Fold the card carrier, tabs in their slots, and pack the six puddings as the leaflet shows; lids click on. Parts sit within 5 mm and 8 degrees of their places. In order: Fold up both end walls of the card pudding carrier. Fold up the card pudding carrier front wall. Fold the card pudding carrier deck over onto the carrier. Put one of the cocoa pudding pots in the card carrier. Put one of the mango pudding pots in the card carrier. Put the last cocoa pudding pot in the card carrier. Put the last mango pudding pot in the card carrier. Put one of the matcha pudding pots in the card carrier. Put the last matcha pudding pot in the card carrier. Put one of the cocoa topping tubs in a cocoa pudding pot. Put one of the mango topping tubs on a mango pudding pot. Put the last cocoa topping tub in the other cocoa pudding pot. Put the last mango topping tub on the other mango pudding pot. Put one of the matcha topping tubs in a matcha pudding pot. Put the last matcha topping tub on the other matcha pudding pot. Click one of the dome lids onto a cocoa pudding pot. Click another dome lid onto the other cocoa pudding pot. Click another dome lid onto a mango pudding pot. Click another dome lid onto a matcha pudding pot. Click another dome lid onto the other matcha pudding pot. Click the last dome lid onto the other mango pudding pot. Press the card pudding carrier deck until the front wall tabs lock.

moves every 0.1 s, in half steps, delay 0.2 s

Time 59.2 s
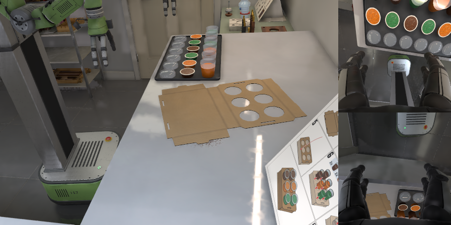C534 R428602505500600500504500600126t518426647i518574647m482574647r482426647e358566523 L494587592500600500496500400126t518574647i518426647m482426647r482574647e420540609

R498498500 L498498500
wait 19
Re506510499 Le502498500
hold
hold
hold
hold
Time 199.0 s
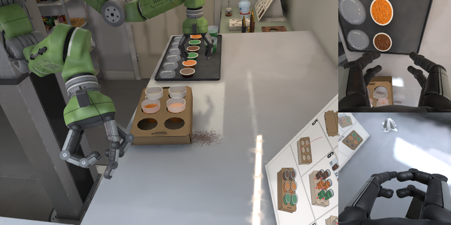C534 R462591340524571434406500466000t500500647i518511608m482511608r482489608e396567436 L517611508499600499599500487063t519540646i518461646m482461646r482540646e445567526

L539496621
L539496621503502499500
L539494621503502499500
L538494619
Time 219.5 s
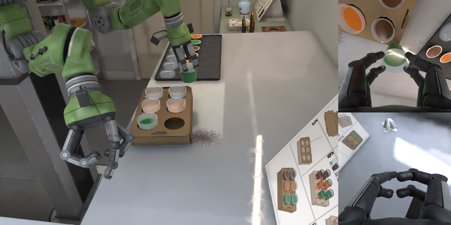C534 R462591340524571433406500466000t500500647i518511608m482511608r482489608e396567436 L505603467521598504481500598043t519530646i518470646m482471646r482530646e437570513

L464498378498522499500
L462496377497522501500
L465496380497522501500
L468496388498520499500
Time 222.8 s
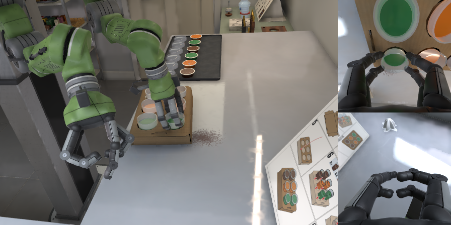C534 R462591340524571434406500466000t500500647i518511608m482511608r482489608e396567436 L492621418521598498509500600048t519532646i518468646m482468646r482532646e440560487

Lt499505500m500494500r500506500
Li500497500r500503500
hold
hold
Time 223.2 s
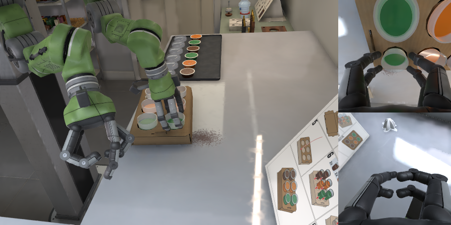C534 R462591340524571434406500466000t500500647i518511608m482511608r482489608e396567436 L492621418521598498509500600059t519538646i518463646m482463646r482538646e440560487

L499480502
L500462504500498500500t500502500i500498500m500498500r500502500
L502456521499490502500
L505464542498480504500
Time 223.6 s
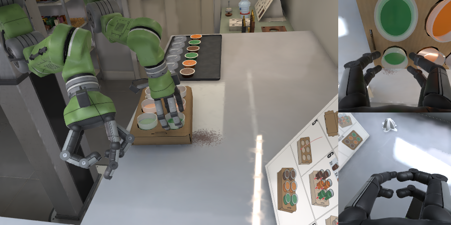C534 R462592340524571434406500466000t500500647i518511608m482511608r482489608e396567436 L492620418521598498509500600062t518539646i518461646m482461646r482539646e440560487

L510476570497464503500
L515490593496450505500
L516500604497444507500
L517500607497444507500
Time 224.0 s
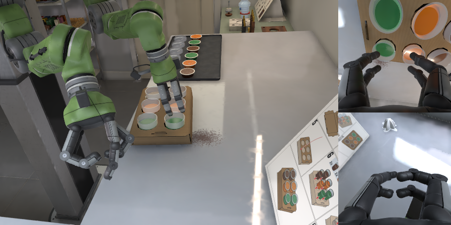C534 R462592339524571434406500466000t500500647i518511608m482511608r482489608e396567436 L494612429519598499490502600065t518541646i518460646m482459646r482541646e440563491

L517500607497444507500
L517500607497444507500
L517500607497442507500
L517500607497442507500
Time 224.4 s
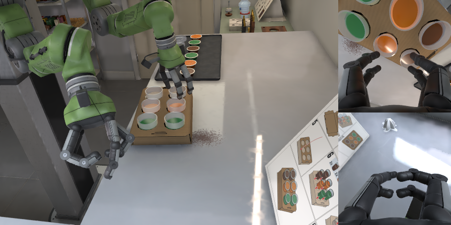C534 R462591340524571434406500466000t500500647i518511608m482511608r482489608e396567436 L497612450514599502452505588065t518541646i518460646m482459646r482541646e439568503

L517500607496444509500
L517500607497444507500
L517500607497444507500
L517502607497444507500
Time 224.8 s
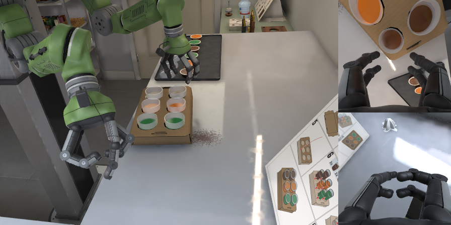C534 R462591340524571434406500466000t500500647i518511608m482511608r482489608e396567436 L500612472507600502422504562065t518541646i518459646m482459646r482541646e437572514

L516506604497444507500
L516510604497448507500
L516520604498466504500
L515528602
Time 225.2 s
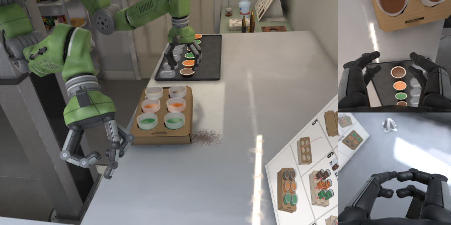C534 R462591340524571434406500466000t500500647i518511608m482511608r482489608e396567436 L504613493501600500404501526065t518541646i518459646m482459646r482541646e436573522

L510528579
L506520553
L503510528
hold
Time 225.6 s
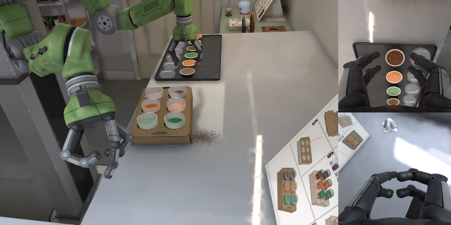C534 R462591340524571433406500466000t500500647i518511608m482511608r482489608e396567436 L507618511500600499401500516065t518541646i518459646m482459646r482541646e434575528

hold
hold
hold
L497514501
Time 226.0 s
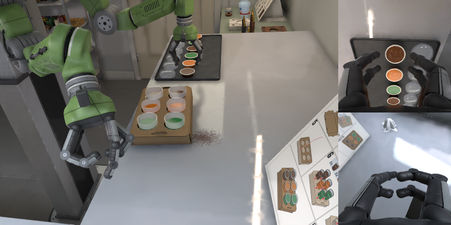C534 R462591340524571434406500466000t500500647i518511608m482511608r482489608e396567436 L507619514500600500401500517065t518541646i518459646m482459646r482541646e434575529

L496530500
L496540500
L497542501
L499540502
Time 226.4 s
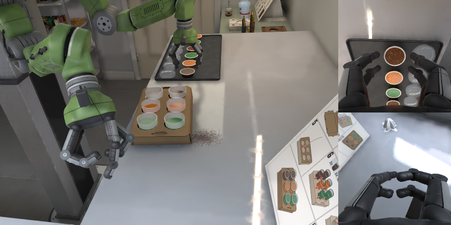C534 R462591340524571433406500466000t500500647i518511608m482511608r482489608e396567436 L507623513500600500401500517065t518541646i518459646m482459646r482541646e433576529

L499532502
L497516501
hold
hold
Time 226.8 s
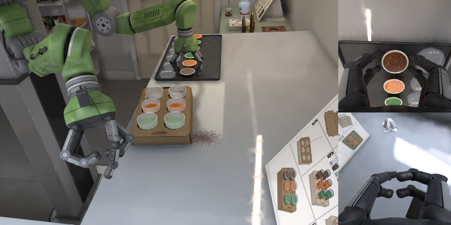C534 R462591340524571433406500466000t500500647i518511608m482511608r482489608e396567436 L507631513500600500401500517065t518541646i518459646m482459646r482541646e432577529

Lt500497500i500503500m500503500r500497500
Lt500491500i500508500m500509500r500492500
L499500502t500498500i500503500m500503500r500497500
Lt500494500i500509499m500509499r500491499
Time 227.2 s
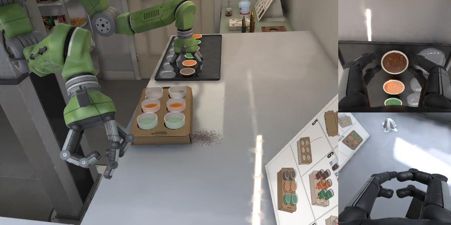C534 R462591340524571433406500466000t500500647i518511608m482511608r482489608e396567436 L507631513500600500401500517063t518539646i518461646m482460646r482540646e432577529

Lt500497500i500503500m500503500r500497500
Lt500496500i500505500m500505500r500495500
Lt501500500i500501500m500501500r500499500
Lt500496499i500507499m500507499r500493499
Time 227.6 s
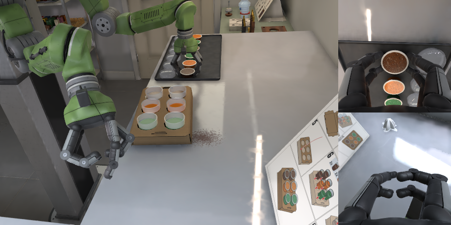C534 R462591340524571433406500466000t500500647i518511608m482511608r482489608e396567436 L507631514500600500401500517049t518533646i518468646m482468646r482533646e432577529

Lt500491498i500513497m500513497r500487497
Lt500489498i500516497m500515497r500484497
Li500511497r500489497
Lt500493499i500509498r500491498
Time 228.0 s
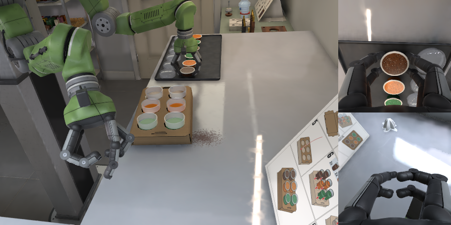C534 R462591340524571433406500466000t500500647i518511608m482511608r482489608e396567436 L507631514500600500401500517038t518529645i518474645m482474645r482526645e432577529

Lt500496500i500505500m500506500r500494500
Lt500498500i500503500m500503500r500497500
Lt500499500i500502500m500502500r500498500
L497496501t500501500i500501500m500501500r500500501
L497482501i500499500m500499500r500501500
L498464499500502500500
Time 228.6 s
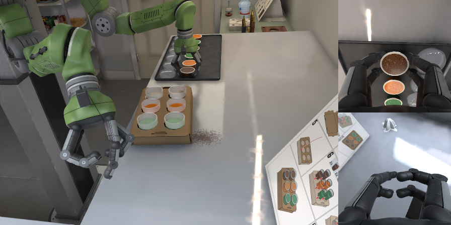C534 R462591340524571433406500466000t500500647i518511608m482511608r482489608e396567436 L507631514500600500401500517037t519528646i518474646m482474646r482526646e432577529

L496452494500512500500i500499501
L492454490500526500500r500501500
L490466489500540500500t500501500
L490478489500550500500t500500501i500501500r500500501
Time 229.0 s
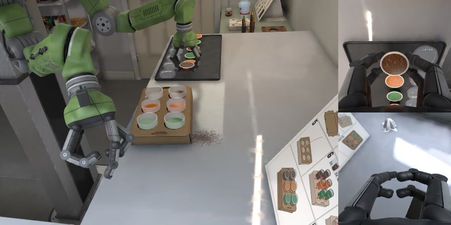C534 R462591340524571433406500466000t500500647i518511608m482511608r482489608e396567436 L506624513500600500403500522040t519529646i518472646m482473646r482527646e432576529

L491486487500556500500
L490488484499556502500t500499500i500499499m500499500r500501500
L489490486501556503500t500498500i500501500m500501500r500499500
L489488486500556500500
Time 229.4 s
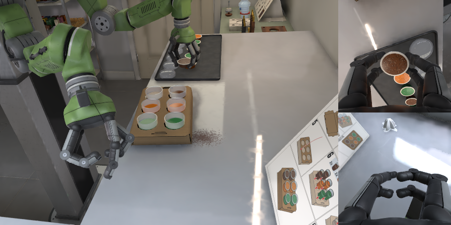C534 R462591340524571433406500466000t500500647i518511608m482511608r482489608e396567436 L504620510501600500417501556041t519529647i518473647m482473646r482527647e432576528

L488488483500556500500
L488490483500556500500
L490490484500556500500
L489490486500556500500
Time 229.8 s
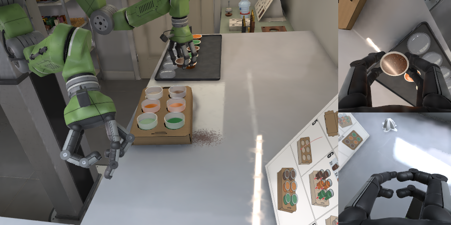C534 R462591340524571433406500466000t500500647i518511608m482511608r482489608e396567436 L503617506500600500445500584040t519528647i518473647m482472646r482527647e431575528

L490490484500556500500
L488490483500556500500
L488492483500556500500
L487492485500554500500
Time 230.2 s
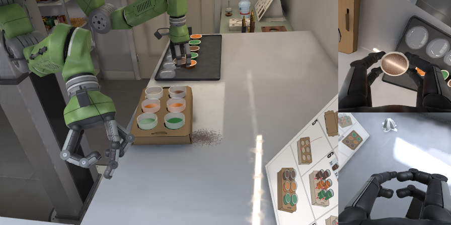C534 R462591340524571433406500466000t500500647i518511608m482511608r482489608e396567436 L501615503500600500483500599040t519528647i518473647m482472646r482527647e430573527

L487492485499554502500
L486492483500556500500
L485492475500556500500
L477490468500556500500
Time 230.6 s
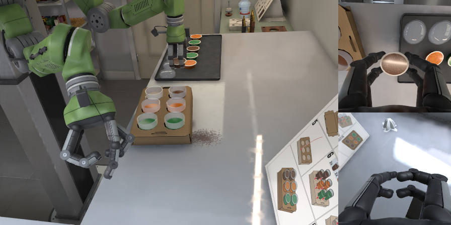C534 R462591340524571433406500466000t500500647i518511608m482511608r482489608e396567436 L498614499500600500523500597040t519528647i518473647m482472646r482527647e429572527

L472490456498556499500
L466494449498556499500
L464496444500556500500
L462498443499556502500
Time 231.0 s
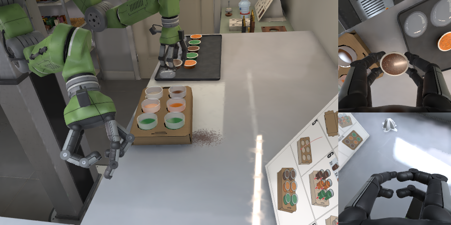C534 R462591340524571433406500466000t500500647i518511608m482511608r482489608e396567436 L494612493500600500556500583040t519528647i518473647m482473646r482527647e428571526

L464500444499554502500
L464498444500554500500
L464498444498556499500
L464498444497556501500
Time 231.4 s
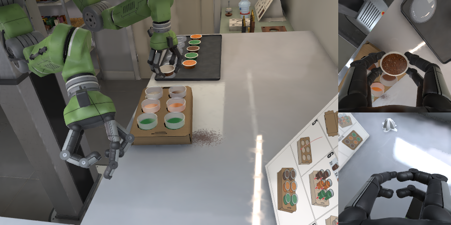C534 R462591340524571433406500466000t500500647i518511608m482511608r482489608e396567436 L486612479500600500586500550040t519528647i518473647m482473646r482527647e426570524

L464498444497556501500
L463498446500554500500
L468500455500544500500
L478500466498534499500
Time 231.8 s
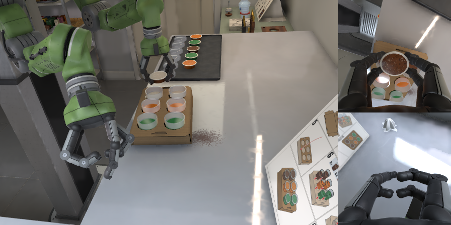C534 R462591340524571433406500466000t500500647i518511608m482511608r482489608e396567436 L479612467500600500599500512040t519528647i518473647m482473646r482527647e426569520

L488498483497518501500
hold
hold
hold
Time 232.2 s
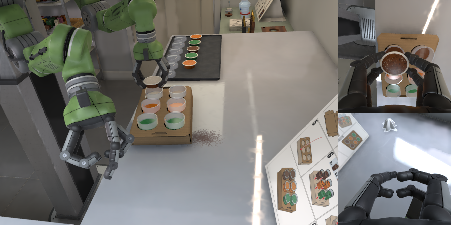C534 R462592339524571434406500466000t500500647i518511608m482511608r482489608e396567436 L475612461500600500600500492040t519528647i518473647m482473646r482527647e426568518

hold
hold
L499510502
L499520502
L499524502m500501500
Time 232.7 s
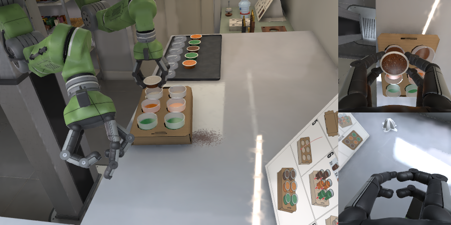C534 R462591340524571434406500466000t500500647i518511608m482511608r482489608e396567436 L475612461500600500600500492040t519528647i518473647m482473646r482527647e426568518

L497520501t500501500i500499500m500499500r500501500
L497514501t500502500i500498500m500498500r500502500
Lt500503500i500497500m500497500r500503500
L498508504501502498500t500503500i500496500m500497500r500503500
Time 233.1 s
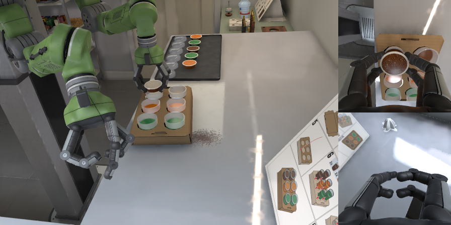C534 R462592340524571434406500466000t500500647i518511608m482511608r482489608e396567436 L475617461499600500600501492040t519529647i518473647m482472646r482527647e426570518

L498510504t500505500i500492501m500494500r500506500
L498514504t500509500i500486501m500491500r500510500
L498516504t500507500i500485501m500492500
Li500487501
